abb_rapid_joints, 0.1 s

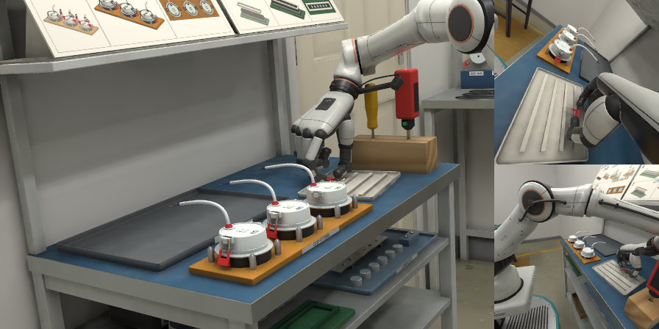R joints 22 42 62 1 110 -152, 682 -109 9, 1 5 -100, 2 100 5, 13, tips 24 42 155, 24 92 156, 9 62 105, -14 57 94, -31 55 85. Torso joints 288. Base. Camera -223 966 372, 72 -66 -22, -69 -72 -9
MoveAbsJ [22.2,42.0,62.4,1.4,110.4,-151.6], vmax, fine, tool0;
g_MoveTo 13.0;
Set_thumb [24.2,42.3,154.6];
Set_index [24.4,91.7,156.3];
Set_middle [9.1,61.5,105.2];
Set_ring [-13.6,56.7,93.7];
Set_little [-30.5,55.2,84.6];
Set_torso [287.6];
Set_base [0.0,0.0,0.0];

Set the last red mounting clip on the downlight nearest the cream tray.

MoveAbsJ [22.2,41.9,62.5,1.4,110.3,-151.6], vmax, fine, tool0;
g_MoveTo 6.7;
Set_thumb [24.2,46.3,154.6];
Set_index [24.4,86.7,156.3];
Set_middle [9.0,61.6,105.0];
Set_ring [-13.7,56.6,93.7];
Set_little [-30.3,55.2,84.7];
Set_base [-0.1,0.1,0.0];
